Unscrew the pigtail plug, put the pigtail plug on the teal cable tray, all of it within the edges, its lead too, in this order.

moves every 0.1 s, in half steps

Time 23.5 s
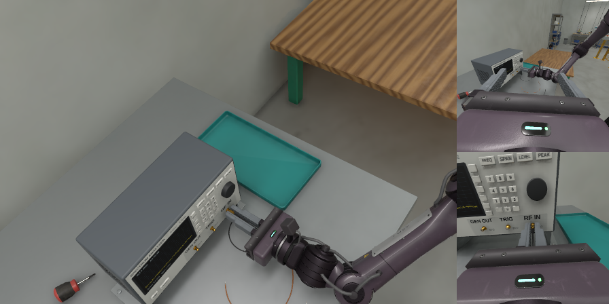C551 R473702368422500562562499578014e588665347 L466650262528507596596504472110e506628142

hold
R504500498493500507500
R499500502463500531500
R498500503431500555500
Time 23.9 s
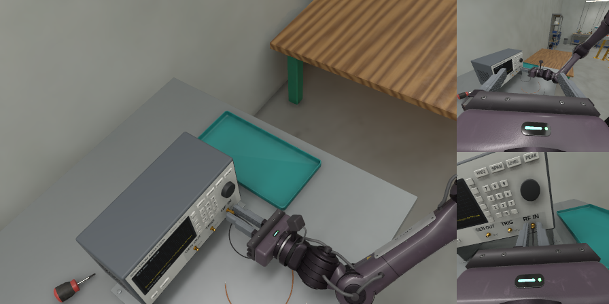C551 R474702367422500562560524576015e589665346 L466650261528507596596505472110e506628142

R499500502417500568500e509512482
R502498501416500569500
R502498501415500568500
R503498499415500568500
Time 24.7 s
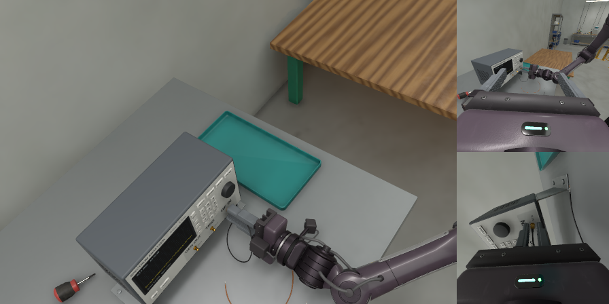C551 R473702368422500562479594474015e595671335 L466650261528507596596504472110e506628142

R503498502452500540500
hold
R502498501
R502498501500500500485
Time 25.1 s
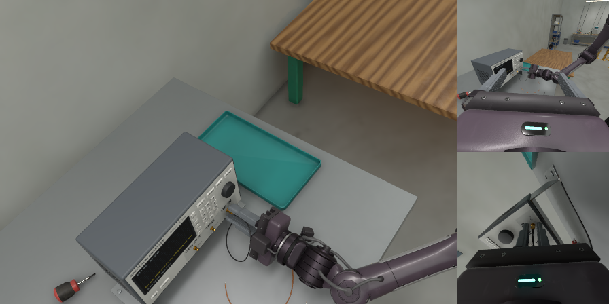C551 R473702368422500562469587461015e595672333 L466650261528507596596505472110e506628142

hold
hold
hold
hold
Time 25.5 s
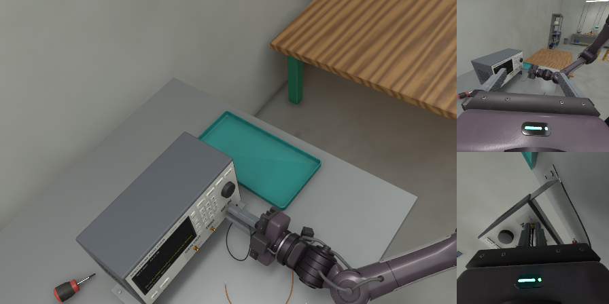C551 R473702368422500562469587461009e595672333 L466650261528507596596505472110e506628142

hold
R502498501506500494500
R502498501536500471500
R502498501568500447500
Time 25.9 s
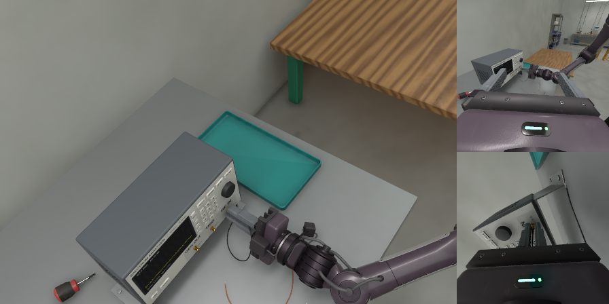C551 R473702368422500562483596479008e595672334 L466650261528507596596505472110e506628142

R502498501583500435500
R502498501585500432500
R502498501585500432500
R502498501585500432500
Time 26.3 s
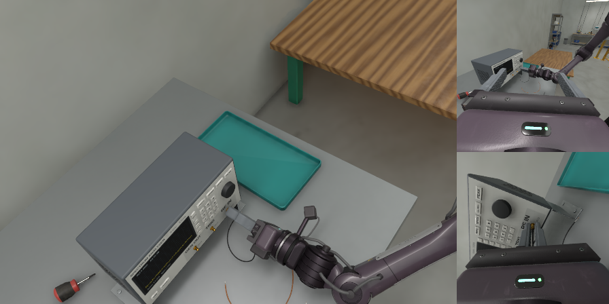C551 R473702368422500562533585542008e592669340 L466650261528507596596504472110e506628142

R502498501584500433500e480484530
R502498501584500433500
R502498501585500432500
R502498501579500437510
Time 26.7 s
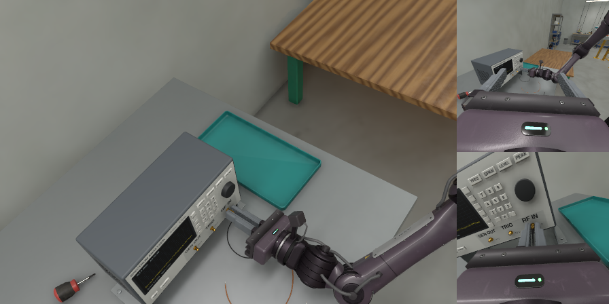C551 R473702368422500562561518577008e589666346 L466650262528507596596504472110e506628142

R502498501549500462507
R502496501516500487500
hold
hold
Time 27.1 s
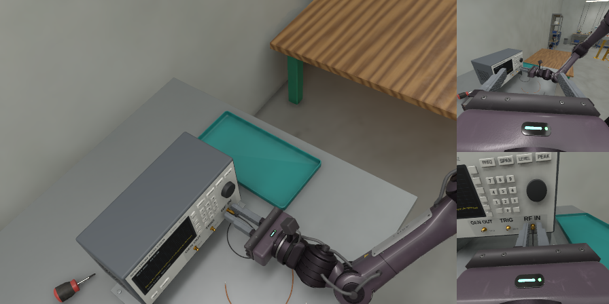C551 R473702368422500562562499578015e588665347 L466650261528507596596504472110e506628142

R503500499
R503500499494500506500
R503500499463500531500
R503500499432500556500
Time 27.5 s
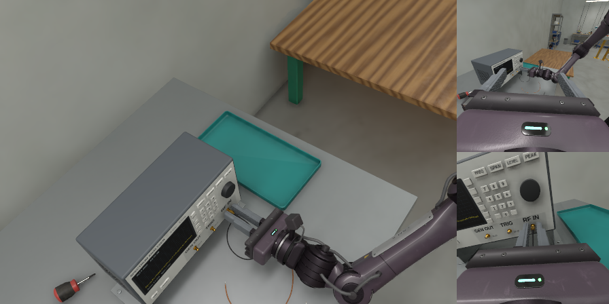C551 R473702368422500562560525576015e588665346 L466650262528507596596504472110e506628142

R503500499418500566500e509510482
R503498499415500568500
R502498501415500568500
R503500499415500568500
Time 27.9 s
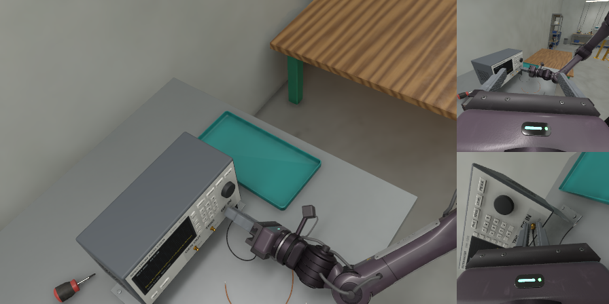C551 R473702368422500562529588537015e591668342 L466650261528507596596505472110e506628142

R503498499416500569500
R503498499415500568500
R502498501415498568500
R503498499422500564500e508510477
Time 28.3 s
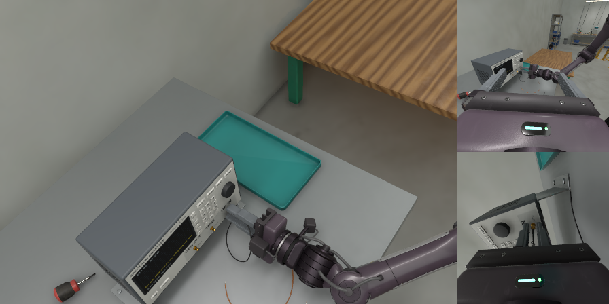C551 R473702368422500562479594474015e595671335 L466650261528507596596505472110e506628142

R504500501453500539500
R502500501483500515500
R503500502496500502500
R503498502500500500485
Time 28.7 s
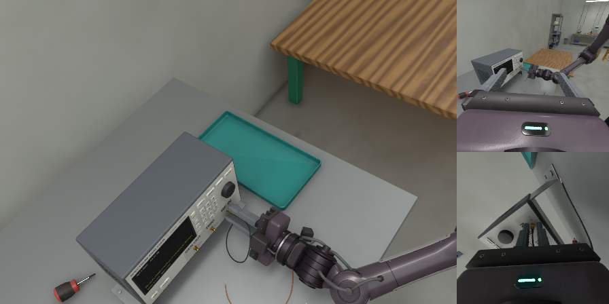C551 R473702368422500562468586461015e595672333 L466650261528507596596504472110e506628142

hold
hold
hold
hold
hold
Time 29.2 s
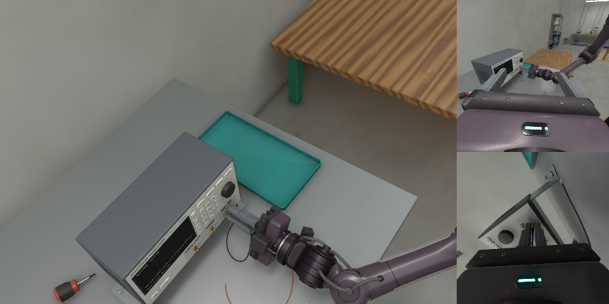C551 R473702368422499562468586461008e595672333 L466650261528507596596505472110e506628142

R503498499506500494500
R503498499536500471500
R503498499568500444500
R503498499582500434500
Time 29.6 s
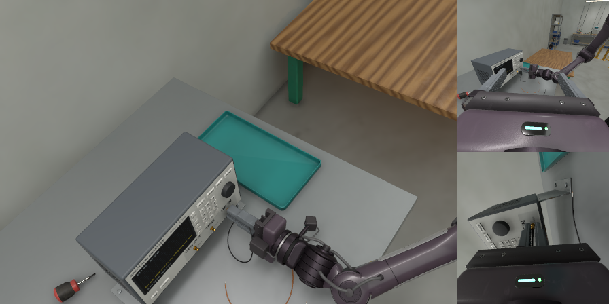C551 R473702368422500562496600495008e594671336 L466650262528507596596504472110e506628142

R503498499584500433500
R503498499585500432500
R504498498585500432500
R504498498584500433500
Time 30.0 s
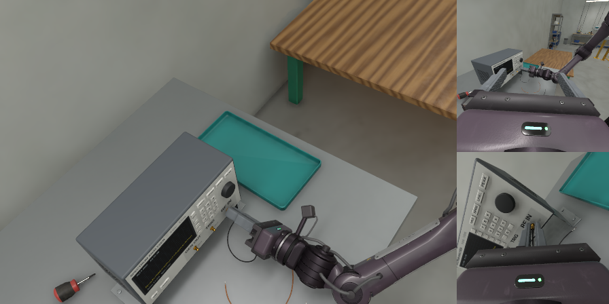C551 R473702368422500563543572554008e591668342 L466650262528507596596504472110e506628142

R505498496585500432500e481484526
R507498497585500432500
R508498495579498437500
R508498495549500462500
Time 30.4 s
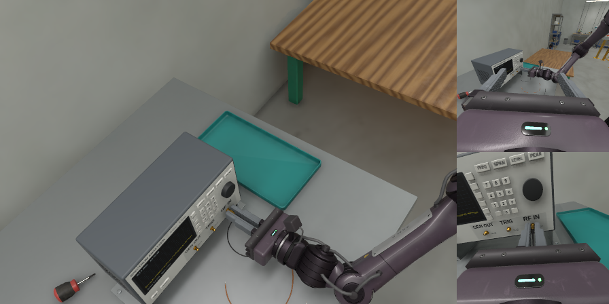C551 R473702368422500562562503578008e588665347 L465650262528507596596504472110e506628142

R508498495518500488500
hold
R506498494499500502500
hold
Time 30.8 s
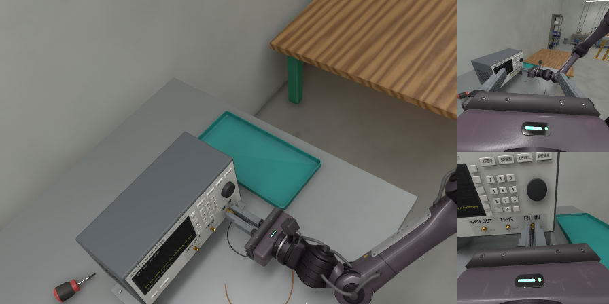C551 R473702368422500562562499578008e588665347 L466650262528507596596504472110e506628142

R508498495499500502510
R508498495499500502507
hold
hold
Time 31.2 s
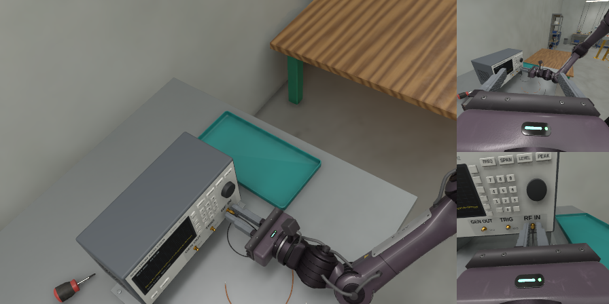C551 R474702367422500562562499578018e588665347 L466650262528507596596504472110e506628142

hold
hold
R499500502496500502500
R499500502470500524500
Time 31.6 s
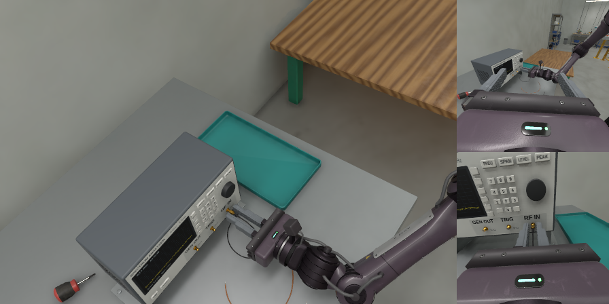C551 R474702367422500562562505578015e588665347 L466650262528507596596504472110e506628142

R500498500436500551500
R502498501418500566500
R502498501416500569500e510512481
R503498502415500568500
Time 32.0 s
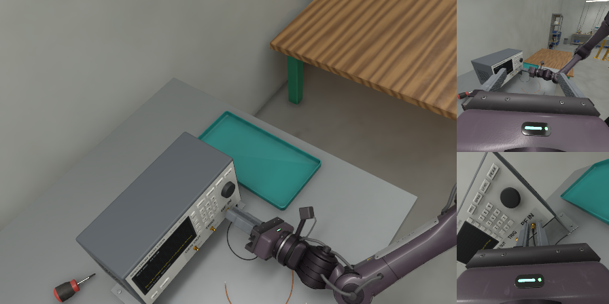C551 R474702367422500562542574553015e591667343 L466650261528507596596505472110e506628142

R502498501415500568500
R502498501415500568500
R502500501416500569500
R502500501416500569500
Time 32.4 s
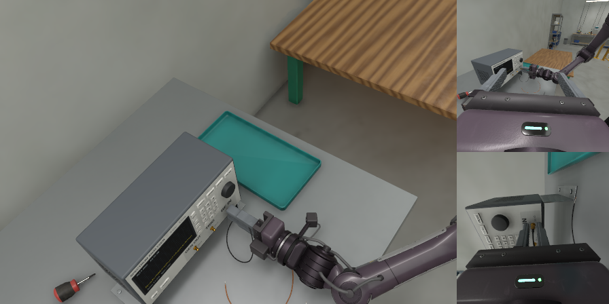C551 R473702368422499562494600493015e594670337 L466650261528507596596504472110e506628142

R502498501418500566500e508510477
R502498501444500545500
R502498501477500516500
hold
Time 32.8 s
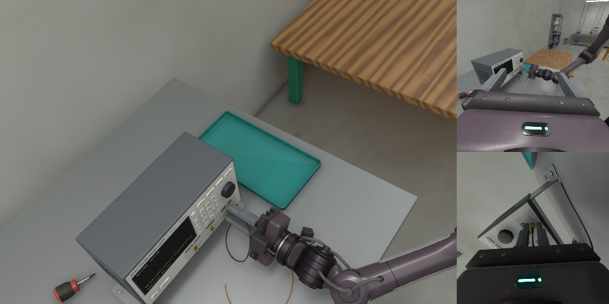C551 R473702368422500563469587461015e595672333 L466650261528507596596504472110e506628142

R503498502500500500485
hold
hold
hold
hold
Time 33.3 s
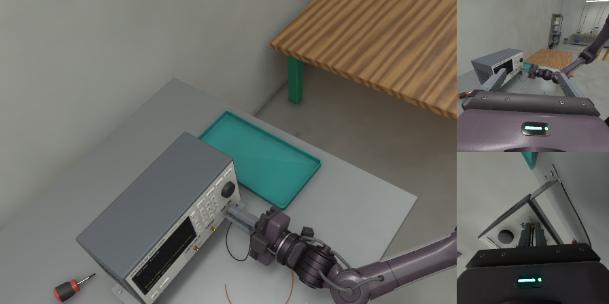C551 R473702368422500562469587461008e595672334 L466650261528507596596505472110e506628142

hold
R502498501503500499500
R502498501528500480500
R502498501557500454500
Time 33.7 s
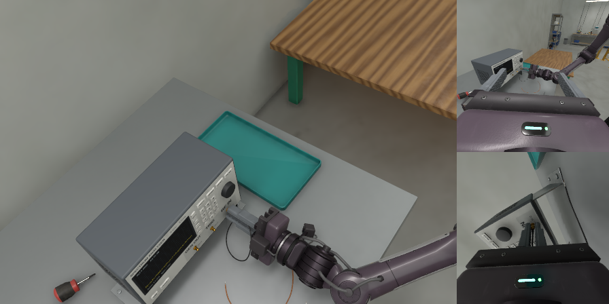C551 R473702368422500563480595475008e595672334 L466650261528507596596504472110e506628142

R502498501572500442500
R502498501576500439500
R503498499578500439500
R504498501578498439500
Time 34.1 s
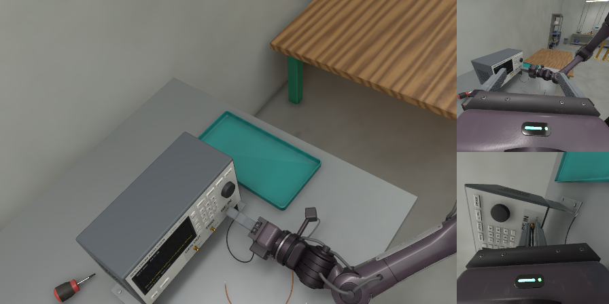C551 R473702368422500562525591532008e592669340 L466650262528507596596504472110e506628142

R506498499576500439500
R506498499576500439500
R507496497578500439500e482484524
R507496497578500439500
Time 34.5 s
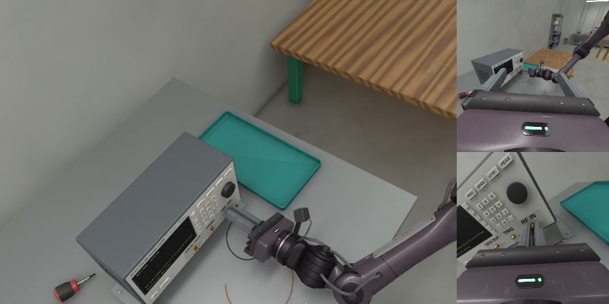C551 R473702368422500562558538572008e590666345 L466650262528507596596504472110e506628142

R508498495576500439500 L506498499
R508498495574500441500
R504498498551500459500
hold
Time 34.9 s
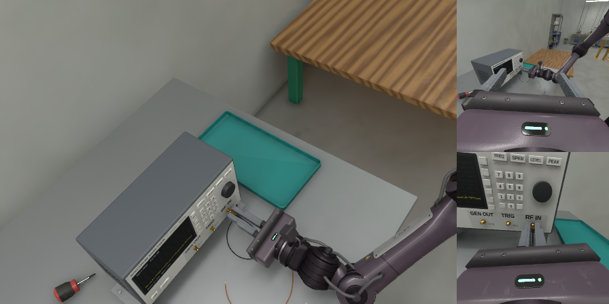C551 R474701367422500562562483577008e587664348 L466650261528507596596505472110e506628142

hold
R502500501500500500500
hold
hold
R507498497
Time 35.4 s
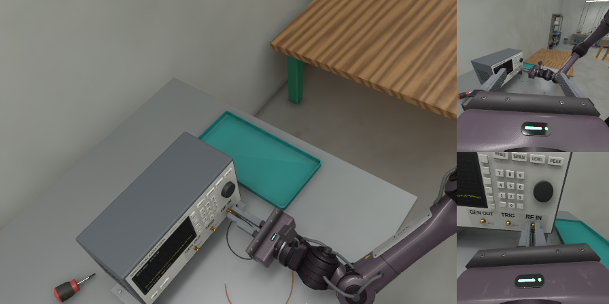C551 R474702367422500562561482577007e587664348 L466650262528507596596505472110e506628142

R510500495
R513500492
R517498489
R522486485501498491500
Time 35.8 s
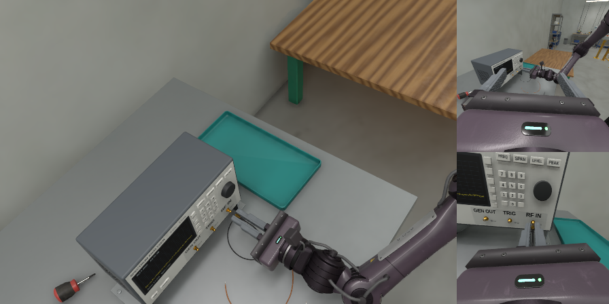C551 R477702365422501562561482577007e589664348 L466650262528507596596504472110e506628142

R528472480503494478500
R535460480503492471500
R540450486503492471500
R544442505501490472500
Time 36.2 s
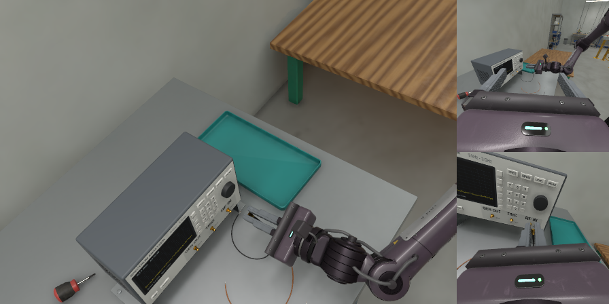C551 R485692361420517558551468580008e598656357 L466650262528507596596505472110e506628142

R546436525501490472500
R545434544501488472500
R542436556501488472500
R540438562501488472500
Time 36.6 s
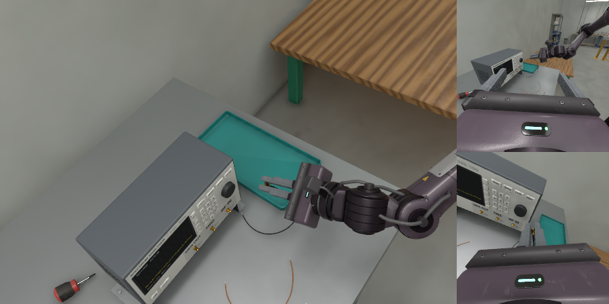C551 R494678372421533551536457583007e611632370 L466650262528507596596505472110e506628142

R539438564503486473500
R534444565501484472500
R523452567501484472500
R504464570501486472500
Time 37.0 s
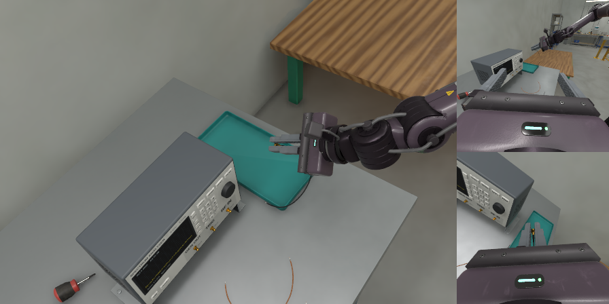C551 R500666386424548543517450585007e622602373 L466650262528507596596505472110e506628142

R486476572500484471500
R466486573500484471500
R452496574500484474500
R443502573500482474500
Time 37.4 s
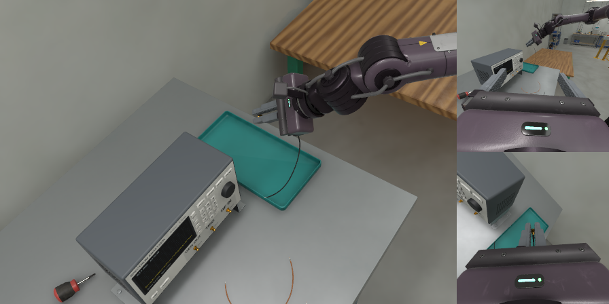C551 R490664403430563534495448585007e617608375 L466650262528507596596505472110e506628142

R438504572499480476500e400572521
R440504566499480476500e388548518
R444502559501480477500e382530511
R455502547501480477500
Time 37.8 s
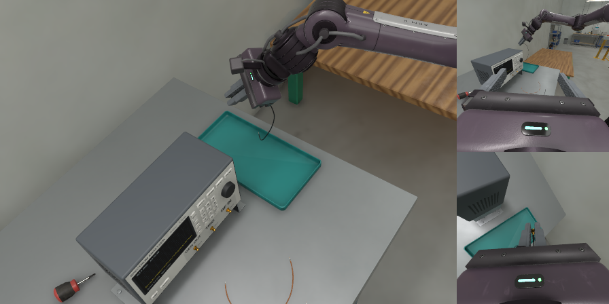C551 R477665418438575523473452583007e594619378 L466650262528507596596504472110e506628142

R467502536498480477500
R480500523497478479500
R491500513499478480500
R499500504500486486500
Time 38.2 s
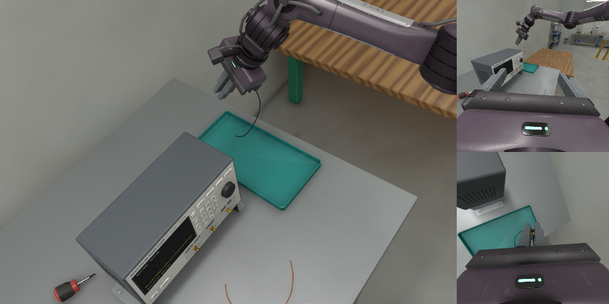C551 R472666422447584512452459578007e574616378 L466650262528507596596504472110e506628142

R503498499
hold
hold
hold
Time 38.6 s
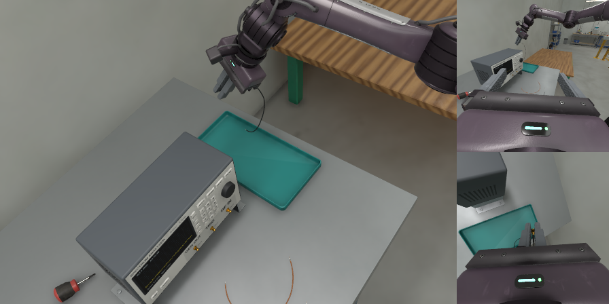C551 R472666422448585512451459577007e572615377 L466650262528507596596505472110e506628142

hold
hold
hold
R502498497
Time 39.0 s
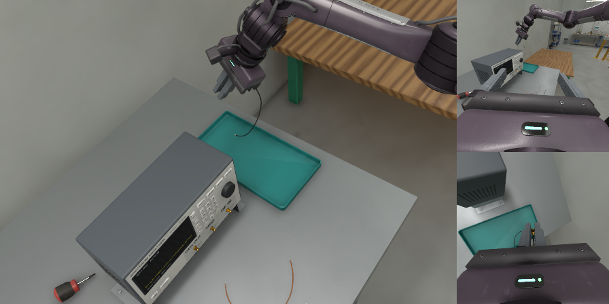C551 R472666422449585512451459577007e572615377 L466650262528507596596505472110e506628142

hold
hold
hold
hold
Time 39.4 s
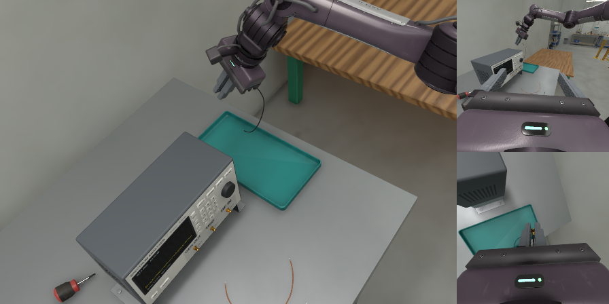C551 R472666422449585512451459577007e572615377 L466650262528507596596505472110e506628142

hold
hold
hold
hold
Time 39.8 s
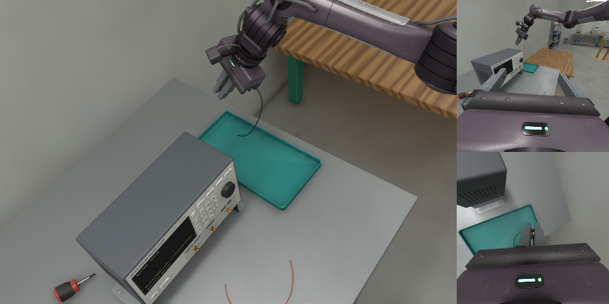C551 R472666422448585512451459577007e572615377 L466650262528507596596505472110e506628142

hold
hold
hold
hold
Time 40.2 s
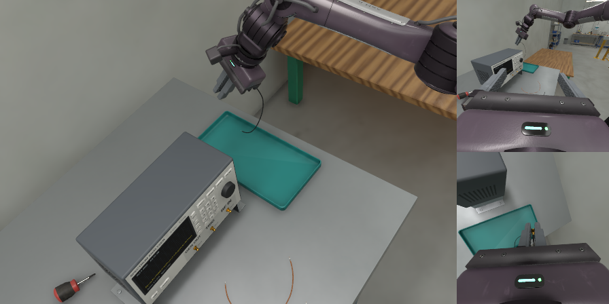C551 R472666422448585512451459577007e572615377 L466650262528507596596505472110e506628142

hold
hold
hold
hold
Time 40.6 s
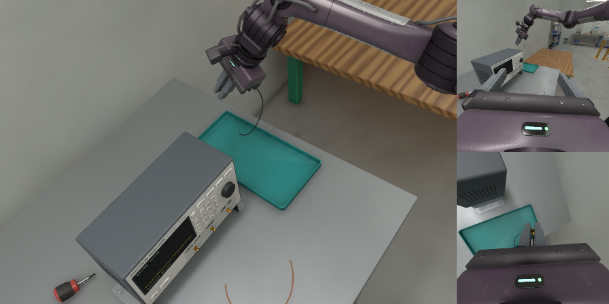C551 R472666422448585512451459577007e572615377 L466650262528507596596505472110e506628142

hold
hold
hold
hold
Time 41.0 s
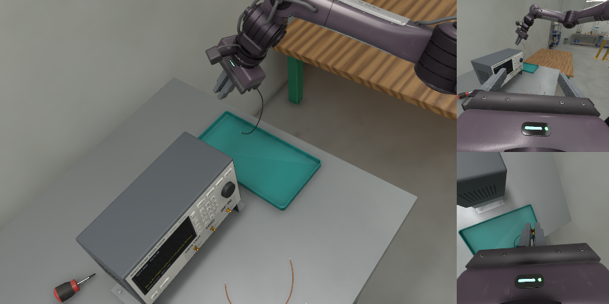C551 R472666422448585512451459577007e572615377 L466650262528507596596505472110e506628142

hold
hold
hold
hold
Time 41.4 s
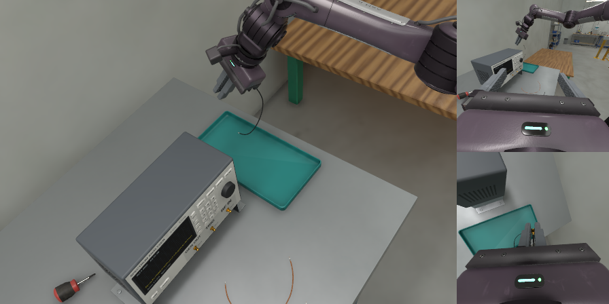C551 R472666422448585512451459577007e572615377 L466650262528507596596505472110e506628142

hold
hold
hold
hold
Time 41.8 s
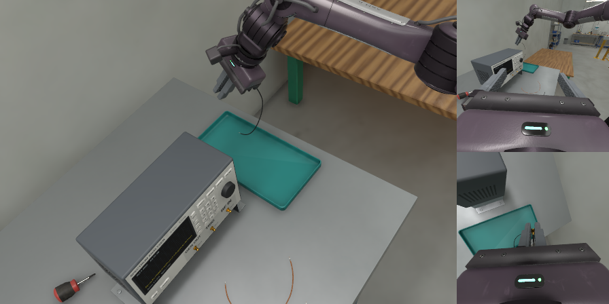C551 R472666422448585512451459577007e572615377 L466650262528507596596505472110e506628142

hold
hold
hold
hold
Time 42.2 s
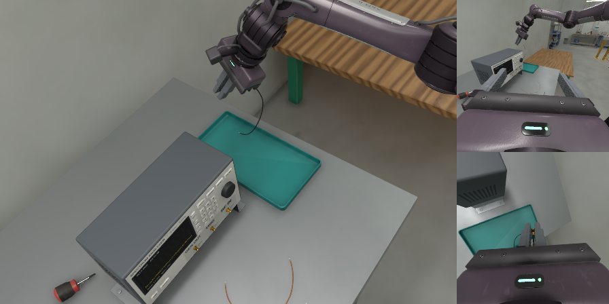C551 R472666422448585512451459577007e572615377 L466650262528507596596505472110e506628142

hold
hold
hold
hold
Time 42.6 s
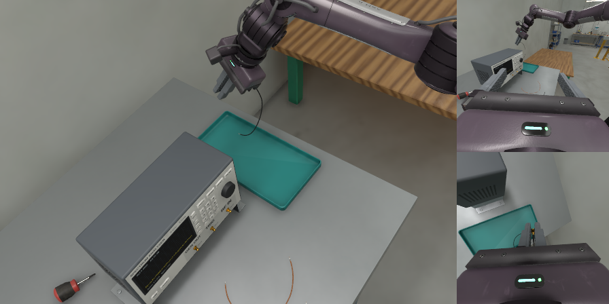C551 R472666422448585512451459577007e572615377 L466650262528507596596505472110e506628142

hold
hold
hold
hold
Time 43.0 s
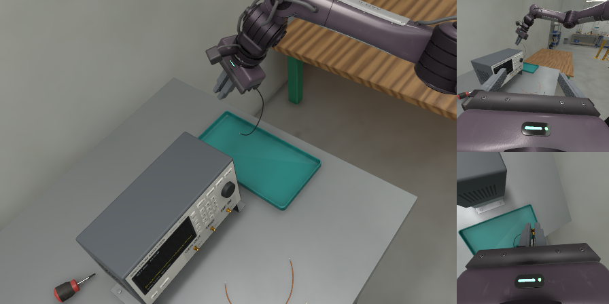C551 R472666422448585512451459577007e572615377 L466650262528507596596505472110e506628142

hold
hold
hold
hold
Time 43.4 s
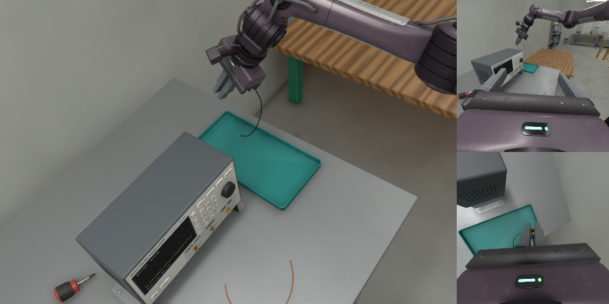C551 R472666422448585512451459577007e572615377 L466650262528507596596505472110e506628142

hold
hold
hold
hold
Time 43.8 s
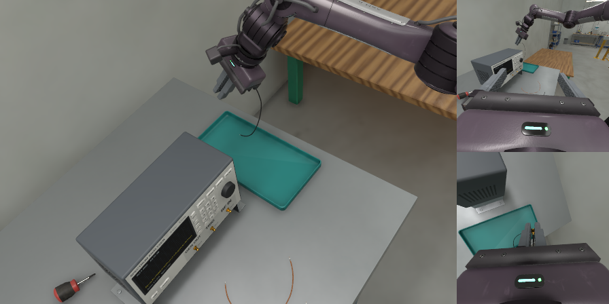C551 R472666422448585512451459577007e572615377 L466650262528507596596505472110e506628142

hold
hold
hold
hold
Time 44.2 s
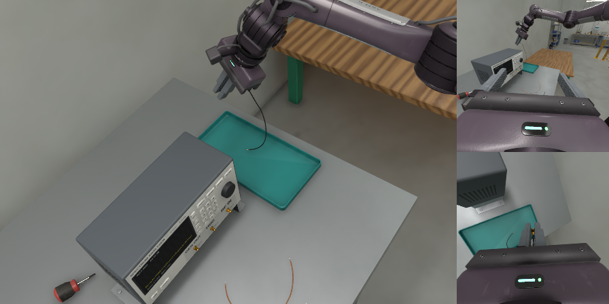C551 R472666422448585512451459577007e572615377 L466650262528507596596505472110e506628142

hold
hold
hold
hold
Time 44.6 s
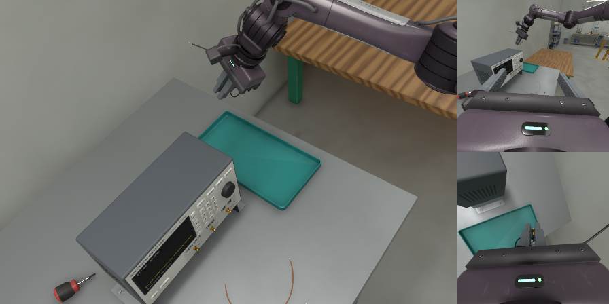C551 R472666422448585512451459577007e572615377 L466650262528507596596505472110e506628142

hold
hold
hold
hold
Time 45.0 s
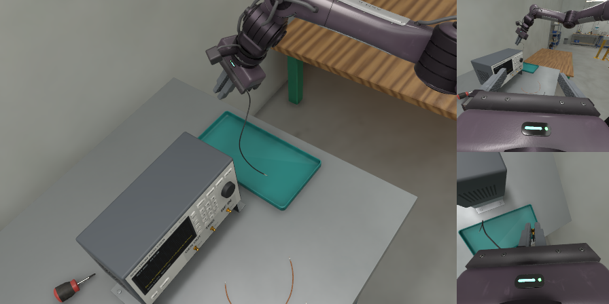C551 R472666422449585512451459577007e572615377 L466650262528507596596505472110e506628142

hold
hold
hold
hold
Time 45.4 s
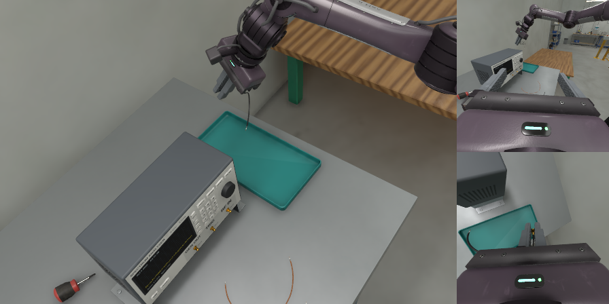C551 R472666422448585512451459577007e572615377 L466650262528507596596505472110e506628142

hold
hold
hold
hold
